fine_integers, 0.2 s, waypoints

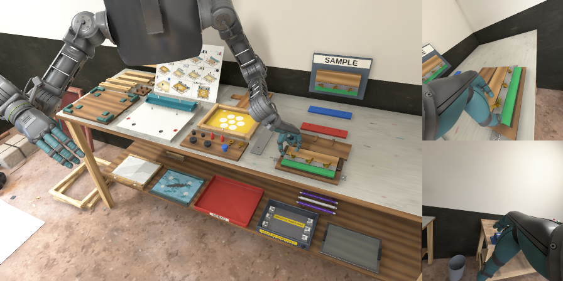R 630 -201 429, 9 51 -86, 84 43 34, 96, tips 15 -12 123, 21 106 124, 4 106 125, -13 107 122. L 355 443 77, 15 3 -99, 13 -99 -1, 28, tips 15 -17 124, 15 -76 126, 6 -44 74, -10 -40 66. Base. Camera 1230 104 869, -79 3 -62, 11 99 -9
63010,-20086,42857,-13958,-25012,-7523,9600,1493,-1203,12306,2112,10564,12424,394,10632,12533,-1255,10667,12163,35500,44275,7681,-31080,-2080,-2301,2759,1483,-1743,12416,1507,-7633,12565,637,-4372,7424,-985,-4035,6578,0,0,0

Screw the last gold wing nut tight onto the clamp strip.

63009,-20084,42879,-13955,-25011,-7522,9600,1492,-1200,12307,2113,10562,12425,393,10631,12533,-1256,10666,12164,35920,44045,7603,-31402,-182,-213,2749,1508,-1700,12427,1520,-7662,12530,637,-4377,7438,-988,-4047,6551,0,-4,-1
